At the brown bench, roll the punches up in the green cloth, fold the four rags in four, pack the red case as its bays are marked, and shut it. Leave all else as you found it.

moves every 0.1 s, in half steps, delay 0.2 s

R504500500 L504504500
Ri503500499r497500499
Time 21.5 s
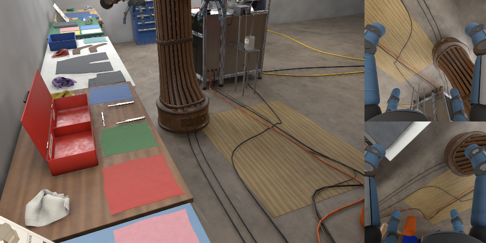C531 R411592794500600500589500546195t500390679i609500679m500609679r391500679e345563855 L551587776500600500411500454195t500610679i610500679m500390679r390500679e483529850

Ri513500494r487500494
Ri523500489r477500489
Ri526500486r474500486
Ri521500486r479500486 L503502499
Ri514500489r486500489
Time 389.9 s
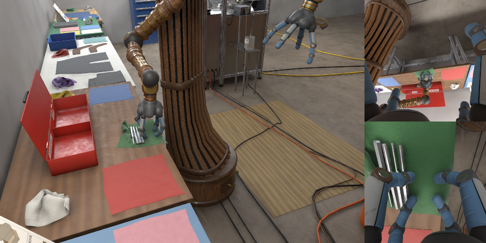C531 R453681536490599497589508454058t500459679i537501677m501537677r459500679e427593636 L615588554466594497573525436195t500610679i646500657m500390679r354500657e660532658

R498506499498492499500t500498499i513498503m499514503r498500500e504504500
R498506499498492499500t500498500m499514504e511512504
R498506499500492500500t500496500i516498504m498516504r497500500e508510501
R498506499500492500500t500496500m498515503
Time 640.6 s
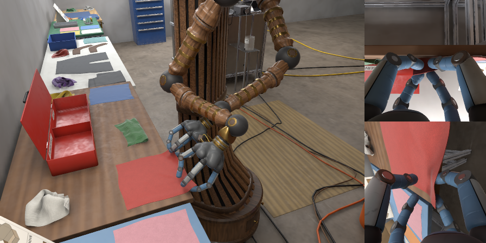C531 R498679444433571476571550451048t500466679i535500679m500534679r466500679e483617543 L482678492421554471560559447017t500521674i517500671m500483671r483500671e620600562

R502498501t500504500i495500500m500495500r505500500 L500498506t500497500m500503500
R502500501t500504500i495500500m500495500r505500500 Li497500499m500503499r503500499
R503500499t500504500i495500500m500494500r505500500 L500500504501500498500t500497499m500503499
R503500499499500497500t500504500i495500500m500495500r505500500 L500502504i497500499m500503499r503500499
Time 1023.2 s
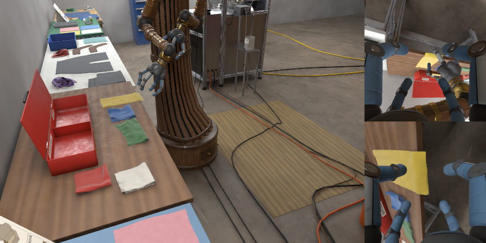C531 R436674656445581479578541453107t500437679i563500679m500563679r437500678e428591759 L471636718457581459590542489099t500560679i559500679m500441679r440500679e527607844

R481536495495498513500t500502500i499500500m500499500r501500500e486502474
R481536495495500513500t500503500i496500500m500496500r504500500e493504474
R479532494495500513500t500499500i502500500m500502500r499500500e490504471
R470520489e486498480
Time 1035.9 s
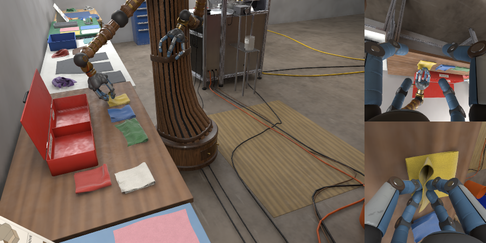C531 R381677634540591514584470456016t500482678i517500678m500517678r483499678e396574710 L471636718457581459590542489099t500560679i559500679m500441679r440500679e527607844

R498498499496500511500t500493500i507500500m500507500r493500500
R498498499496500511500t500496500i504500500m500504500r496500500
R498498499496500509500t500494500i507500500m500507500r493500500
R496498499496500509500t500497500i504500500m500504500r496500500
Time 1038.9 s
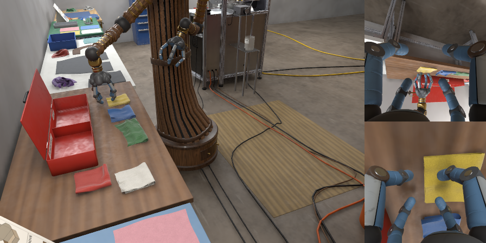C531 R375677632509600503591493458073t500454679i546500679m500547679r453500679e396586728 L471651718457581459590542489099t500560679i559500679m500441679r440500679e527620844

Re494520500 L503528499e500530496
R502500501e494516500 L504522500e500524496
Re494510498 L504516501e501516496
Le501508498
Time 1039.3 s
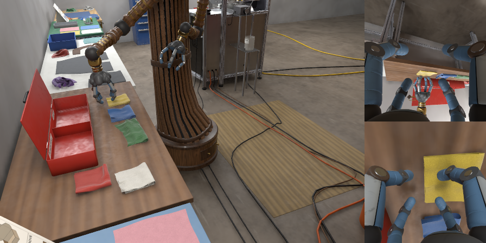C531 R375677632509599503590493458073t500454679i546500679m500547679r453500679e394592729 L471657718457581459590542489099t500560679i559500679m500441679r440500679e527627844

L502502501
hold
hold
R507498503t500499500i501500500
R528498511498500506500m500501500r499500500
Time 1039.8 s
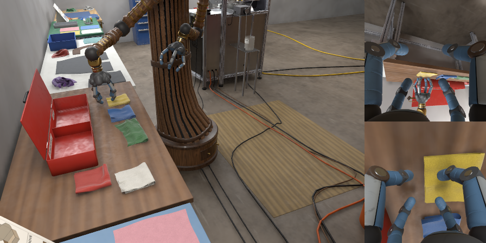C531 R375677632510599503590493458073t500454679i546500679m500547679r453500679e393593729 L471659718457581459590542489099t500560679i559500679m500441679r440500679e527629844

R553498518496500511500t500498500i502500500m500502500r498500500
R566496523495498513500
R563496521496498511500
R540508513
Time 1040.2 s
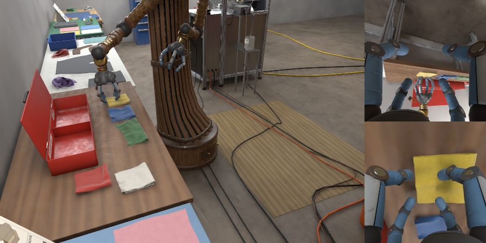C531 R382677634504600501591497458076t500452679i548500679m500548679r452500679e396595734 L471659718457581459590542489099t500560679i559500679m500441679r440500679e527629844

R515520506
R502520501500500500500
R502512501
R504506501
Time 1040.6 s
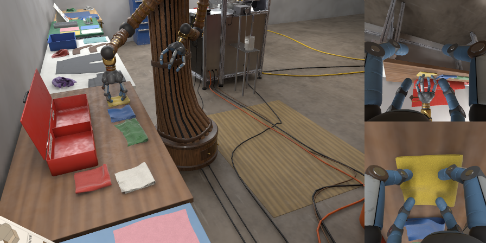C531 R388679637500600500591500459077t500451679i549500679m500548679r451500679e399598740 L471659718457581459590542489099t500560679i559500679m500441679r440500679e527629844

R504504501
R502504501
hold
hold
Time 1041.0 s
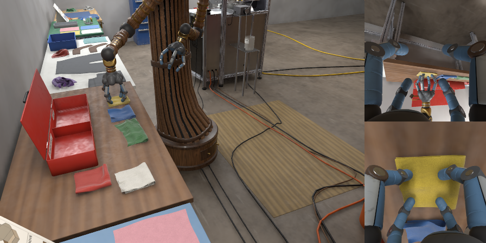C531 R388681637500600499591500459077t500452679i548500679m500548679r451500679e400598740 L471659718457581459590542489099t500560679i559500679m500441679r440500679e527629844

R519502505t500499500r500499500
R534502511
R543502512501502498500
R542502514
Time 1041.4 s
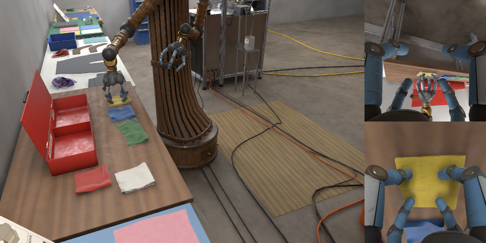C531 R390681637500600499591500459078t500451679i548500679m500548679r451499679e400598740 L471659718457581459590542489099t500560679i559500679m500441679r440500679e527629844

R541502511
R541502511501502498500
R540502513r500501500
R542502514m500501501r500501501
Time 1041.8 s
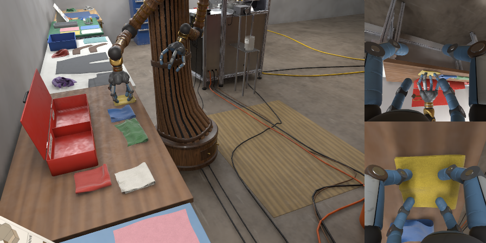C531 R398681639500600500591500458078t500451679i548500679m500548679r451499679e403600743 L471659718457581459590542489099t500560679i559500679m500441679r440500679e527629844

R540502513500502500500
R541502511r500501501
R543502512501502498500m501501500e519514507
R538504512t500501500
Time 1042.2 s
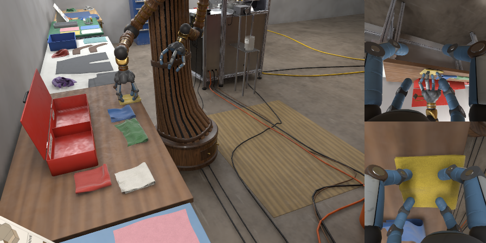C531 R406681642499600499590500457078t500451679i548500679m500548679r451499679e406602746 L471659718457581459590542489099t500560679i559500679m500441679r440500679e527629844

R525502507
Rr501502499
hold
R504502501
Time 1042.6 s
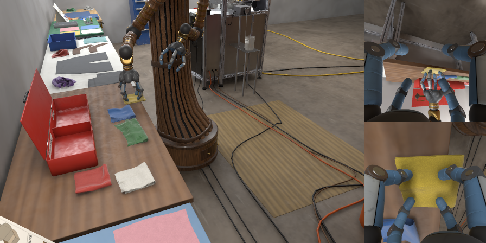C531 R412681644499600499590500456078t500451679i548500679m500549679r451500679e409604748 L471659718457581459590542489099t500560679i559500679m500441679r440500679e527629844

Rt500500501
hold
Rr499500500
hold
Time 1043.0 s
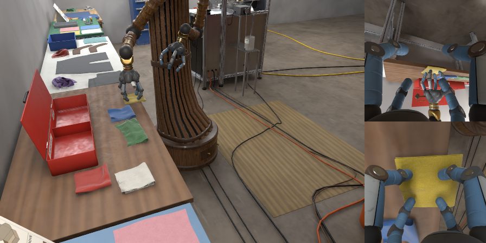C531 R412681644500600499590500456078t500451679i548500679m500549679r452501678e409604748 L471659718457581459590542489099t500560679i559500679m500441679r440500679e527629844

hold
Rr500499501
R502498501i501500500m500502500r499499501
R504486501t500499500
R503472503501498498500m500501500r498500500
R503464503r499500500
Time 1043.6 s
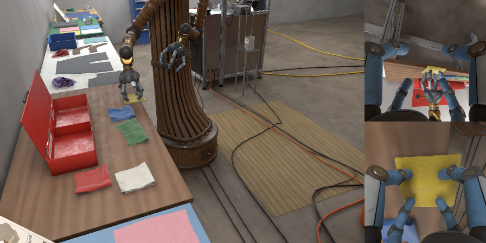C531 R412680644500600500590500456078t500451679i549500679m500549679r451500679e408604747 L471659718457581459590542489099t500560679i559500679m500441679r440500679e527629844

R509466504499498504500t500499500i502500501r499500500
R526474510494498515500i502500500
R541482515491500524500t500498500i502500500m500501500r498500500
R549484518491500529500
